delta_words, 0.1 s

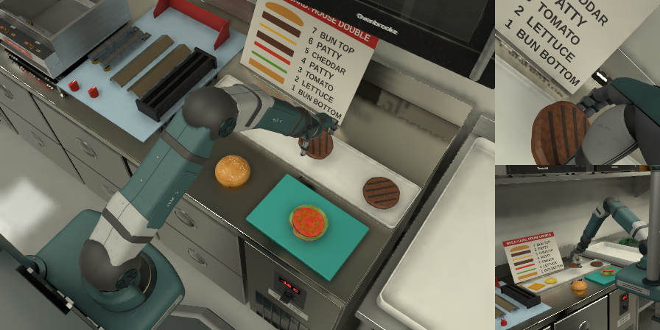R 163 1136 822, 2 100 1, 71 -2 70, 94, tips 15 -9 124, 22 99 125, 4 101 125. Base. Camera 1207, -3 84 55, 100 3 0

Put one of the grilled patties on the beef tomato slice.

R left 1 up 1 near 2 close 15t500507502i500493501m500500500 B500500500
